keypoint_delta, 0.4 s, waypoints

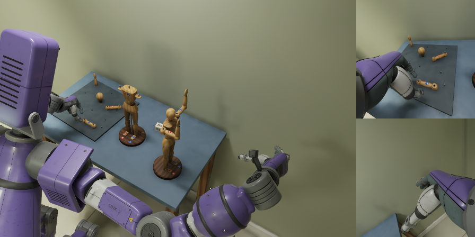R 288 734 589, -22 57 79, 96 0 27, 96, tips 15 -12 123, 21 106 124, 4 106 125, -13 107 122. L -365 1003 979, 31 95 4, 12 0 -99, 20, tips 15 -23 124, 15 -72 125, 6 -44 74, -10 -40 66. Base. Camera 1094, 4 71 70, 100 -6 0

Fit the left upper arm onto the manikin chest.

R500500500i500500500r500500500 L533547505499499498498500498t500498500i500501500m500500500r500500499 B500500500
